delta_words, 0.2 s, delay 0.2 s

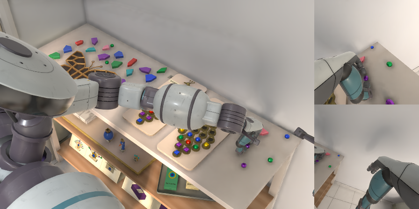R 451 820 581, 0 100 0, 77 0 64, 119, tips 21 -14 152, 30 130 154, 6 130 155. L 319 1083 903, -1 100 0, -68 0 -74, 14, tips 24 -34 133, 26 -82 135, 9 -54 93. Base. Camera 1083, -1 69 72, 100 1 0

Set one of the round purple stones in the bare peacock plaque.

R right 0 L up 5 close 8t500495500i500507500m500500500 B500500500
